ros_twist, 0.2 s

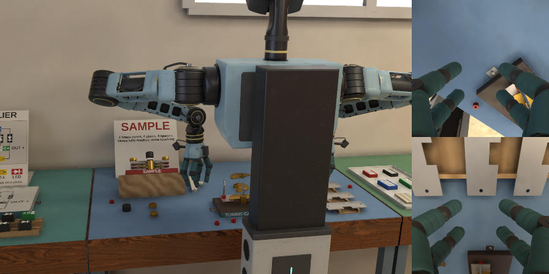R 305 -281 107, 0 9 -100, -100 -1 0, 40, tips 19 -28 131, 19 28 131, -19 28 131, -19 -28 131. L 292 165 107, -7 -6 -100, 71 -71 -1, 40, tips 18 28 131, 19 -29 131, -19 -28 131, -19 28 131. Base. Camera -1172 433 666, 95 -19 -26, -19 -98 2

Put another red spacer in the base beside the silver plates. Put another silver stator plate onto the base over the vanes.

right_twist: {linear: {x: -0.016, y: 0.011, z: 0.008}, angular: {x: -0.01, y: -0.02, z: 0.00}}
right_gripper: {position: 0.040}
right_thumb: {thumb_x: 0.000, thumb_y: 0.000, thumb_z: 0.000}
right_index: {index_x: 0.000, index_y: 0.000, index_z: 0.000}
right_middle: {middle_x: 0.000, middle_y: 0.000, middle_z: 0.000}
right_ring: {ring_x: 0.000, ring_y: 0.000, ring_z: 0.000}
left_twist: {linear: {x: -0.016, y: 0.008, z: 0.001}, angular: {x: -0.03, y: -0.02, z: 0.00}}
left_gripper: {position: 0.040}
left_thumb: {thumb_x: 0.000, thumb_y: 0.000, thumb_z: 0.000}
left_index: {index_x: 0.000, index_y: 0.000, index_z: 0.000}
left_middle: {middle_x: 0.000, middle_y: 0.000, middle_z: 0.000}
left_ring: {ring_x: 0.000, ring_y: 0.000, ring_z: 0.000}
cmd_vel: {linear: {x: -0.180, y: 0.108}, angular: {z: 0.01}}
